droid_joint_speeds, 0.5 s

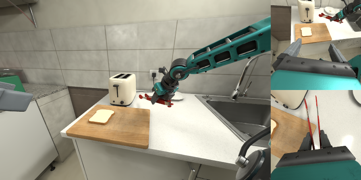R joints 7 140 -12 127 -74 35 47, 411 -380 112, 54 -11 -84, -19 -98 1, 32. L joints 80 35 -28 126 -88 90 25, 361 51 265, 38 -74 -56, -89 -46 0, 94. Torso joints 122. Camera 117 -52 327, 78 -52 -35, -56 -83 0

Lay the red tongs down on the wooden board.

[-0.45, -0.21, 0.92, 0.11, -0.16, 0.46, 0.47, 0.67, 0.00, 0.00, 0.00, 0.00, 0.00, 0.00, 0.00, 0.00, 0.001]
